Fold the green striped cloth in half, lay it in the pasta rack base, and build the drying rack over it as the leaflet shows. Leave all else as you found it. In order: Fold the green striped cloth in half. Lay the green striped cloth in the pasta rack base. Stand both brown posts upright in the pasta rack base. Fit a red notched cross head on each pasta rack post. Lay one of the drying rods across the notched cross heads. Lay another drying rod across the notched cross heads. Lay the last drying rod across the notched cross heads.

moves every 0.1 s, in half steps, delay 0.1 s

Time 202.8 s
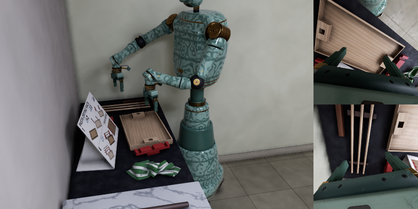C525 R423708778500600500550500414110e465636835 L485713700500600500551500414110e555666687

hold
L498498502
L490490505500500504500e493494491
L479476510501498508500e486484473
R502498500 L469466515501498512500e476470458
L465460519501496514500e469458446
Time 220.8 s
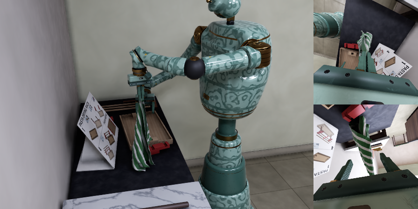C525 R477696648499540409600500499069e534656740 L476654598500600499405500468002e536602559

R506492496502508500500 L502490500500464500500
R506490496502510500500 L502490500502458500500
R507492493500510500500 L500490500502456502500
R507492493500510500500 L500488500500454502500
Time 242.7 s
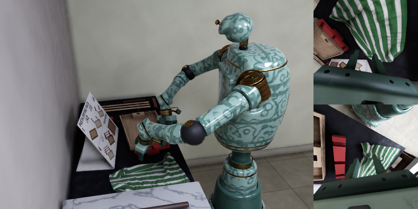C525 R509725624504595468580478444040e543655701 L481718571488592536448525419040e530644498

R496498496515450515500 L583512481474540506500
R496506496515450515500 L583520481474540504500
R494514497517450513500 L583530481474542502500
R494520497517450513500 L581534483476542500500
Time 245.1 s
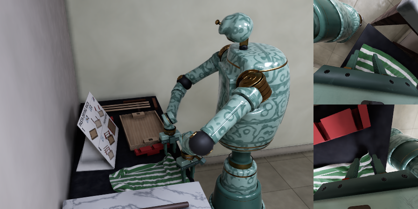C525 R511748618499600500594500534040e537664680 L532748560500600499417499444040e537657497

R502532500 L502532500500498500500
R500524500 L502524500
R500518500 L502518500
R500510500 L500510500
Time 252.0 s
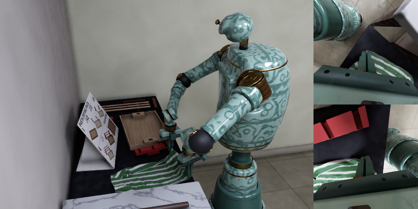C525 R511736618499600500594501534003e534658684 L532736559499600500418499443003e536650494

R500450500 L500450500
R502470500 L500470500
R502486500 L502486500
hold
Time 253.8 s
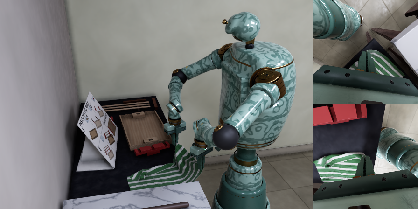C525 R517727611499600500588501547003e529654681 L546727556500600499426499432003e558646490

hold
hold
hold
hold
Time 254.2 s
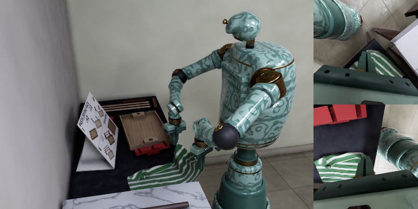C525 R518727611499600500589501547003e529654681 L546727556499600499426499432003e558646490

R502484502 L502484500
R504468502500502498500 L502468502500502500500
R508440505500504496500 L500440504502508498500
R515418509500506494500 L502418504504512496500
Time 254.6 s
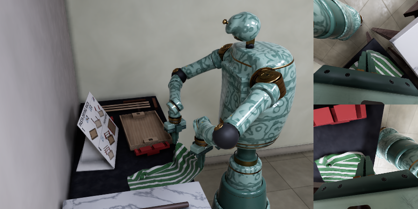C525 R518723611500600500589501546003e528652681 L546724556499600499426499433003e557644489

R523402512499510492500 L504402506505516492500
R529396514499512490500 L505398508505520492500
R531394515499512488500 L505394510507522489500
R532394517499514488500 L505394512507524489500
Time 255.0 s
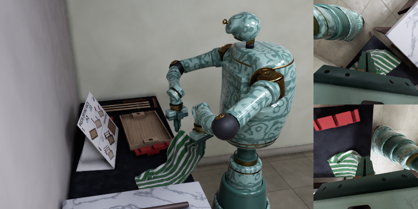C525 R523702614505600498592496539003e525637687 L547702557504600503418505444003e555628486

R534394517499514486500 L505394512509526489500
R537396515499516486500 L507396511509526491500
R537396515501516486500 L507396513511526491500
R538396517501516484500 L505398514511528489500
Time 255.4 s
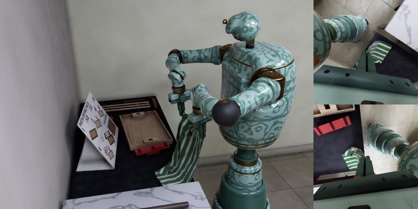C525 R529683617513599496595489530003e524626691 L548683559510599508410513458003e555618485

R538400517501516484500 L505402514511528489500
R535408515501514486500 L505408516511526491500
R527430510501510488500 L505430512510518495500
R517456507501506492500 L502456506506512496500
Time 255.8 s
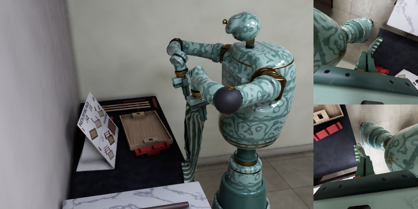C525 R537660620522597494596479519003e527609696 L549660562519597513405522479003e557605485

R508480503 L500480502
R502492500500502498500 L498492502
hold
hold
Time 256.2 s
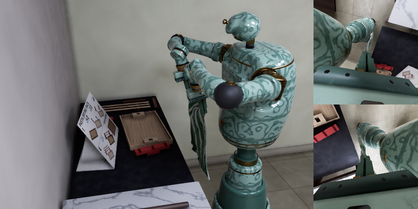C525 R539656621525597493596477517003e527607696 L549656563521597514404524483003e556604486

hold
hold
hold
hold
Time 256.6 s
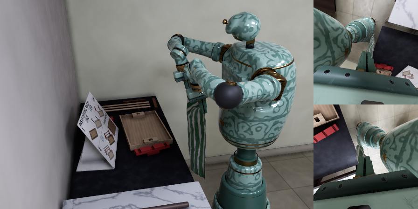C525 R539656621525597493596476517003e527607696 L549656563521597514404524483003e556604486

hold
L502500500502502500500
hold
hold
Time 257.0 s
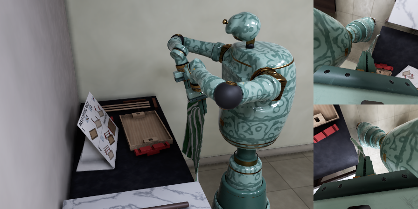C525 R539656621525597493596476517003e527607696 L549656563521597515404524483003e556604485

hold
hold
hold
hold
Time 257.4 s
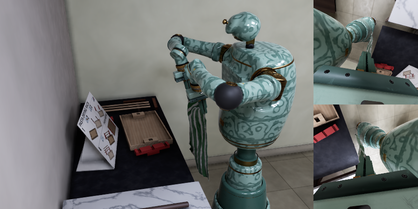C525 R539656621525597493596476517003e527607696 L549656563521597515404524484003e557604485

hold
hold
hold
hold
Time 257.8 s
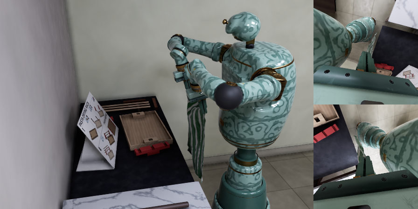C525 R539656621525597493596476517003e527607696 L549656563521597515404524484003e557604485

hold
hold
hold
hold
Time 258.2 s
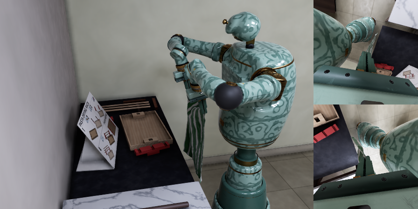C525 R539656621525597493596476517003e527607696 L549656563521597515404524484003e557604485

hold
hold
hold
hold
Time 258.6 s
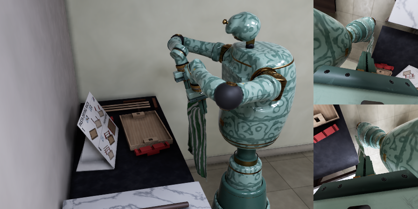C525 R539656621525597493596476517003e527607696 L549656563521597515404524484003e557604485

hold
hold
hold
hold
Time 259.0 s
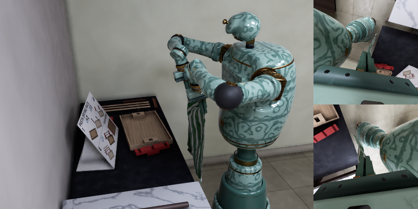C525 R539656621525597493596476517003e527607696 L549656563521597515404524484003e557604485

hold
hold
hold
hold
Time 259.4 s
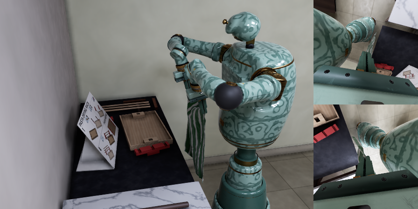C525 R539656621525597493596476517003e527607696 L549656563521597515404524484003e557604485

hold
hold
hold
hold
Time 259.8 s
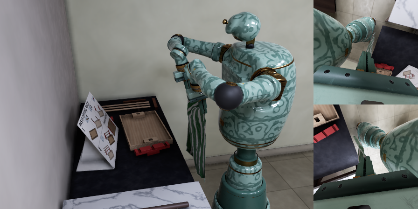C525 R539656621525597493596476517003e527607696 L549656563521597515404524484003e557604485

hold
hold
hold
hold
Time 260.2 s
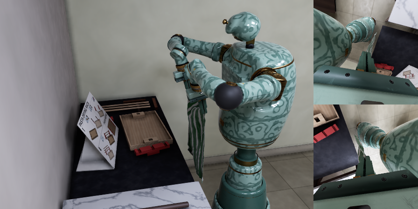C525 R539656621525597493596476517003e527607696 L549656563521597515404524484003e557604485

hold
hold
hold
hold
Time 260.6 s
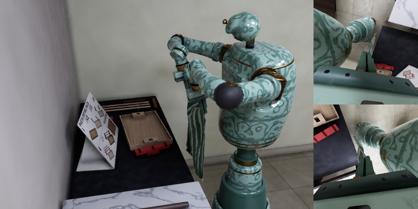C525 R539656621525597493596476517003e527607696 L549656563521597515404524484003e557604485

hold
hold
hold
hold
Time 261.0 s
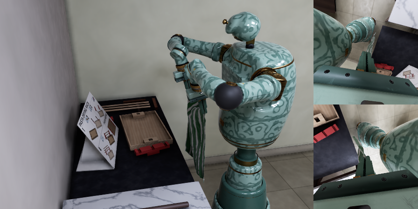C525 R539656621525597493596476517003e527607696 L549656563521597515404524484003e557604485

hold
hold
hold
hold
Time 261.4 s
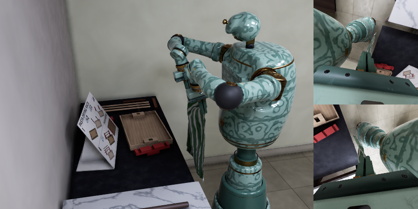C525 R539656621525597493596476517003e527607696 L549656563521597515404524484003e557604485

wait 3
R502508502502500500500 L502508498498500500500
R502518506504498502500 L504518498496500500500
R503534508508498501500 L506534496492502499500
R503548510510498503500e491530491 L505548492490504499500
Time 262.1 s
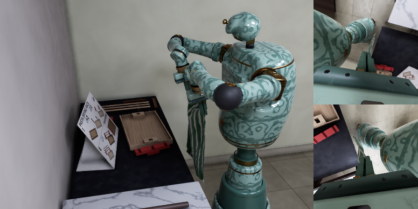C525 R539660621524597497596476517003e526608696 L549660562522597512404523483003e555606486

R497556508510498505500e491532489 L499558490490504501500
R484556505508498505500e491532489 L487558489490502503500e487534511
R464552499505498510500 L465552489491502509500e487534509
R443550493501498512500 L445548487493502513500
